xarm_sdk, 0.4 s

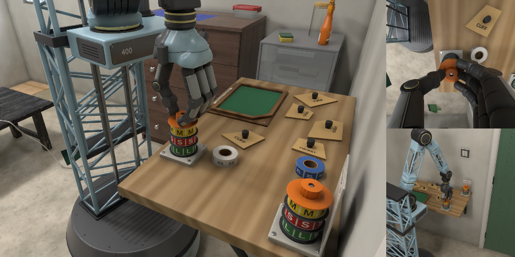R 445 -121 119, -1 0 -100, 99 13 -1, 26, tips 0 -24 176, 30 20 177, 0 26 178, -30 20 177. Camera 834 -524 400, -57 64 -51, 75 66 0
arm.set_servo_cartesian([445.4, -121.4, 118.6, -179.5, -0.2, 97.7])
arm.set_gripper_position(144)
arm.move_thumb(0.0, -23.5, 175.7)
arm.move_index(30.3, 20.0, 176.9)
arm.move_middle(0.0, 25.6, 178.4)
arm.move_ring(-30.3, 20.1, 176.9)

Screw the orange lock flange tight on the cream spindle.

arm.set_servo_cartesian([445.8, -117.9, 117.6, -179.4, 0.2, 52.3])
arm.set_gripper_position(60)
arm.move_thumb(0.0, -17.7, 173.7)
arm.move_index(30.3, 20.1, 176.8)
arm.move_middle(0.0, 19.3, 177.1)
arm.move_ring(-30.3, 20.2, 176.8)
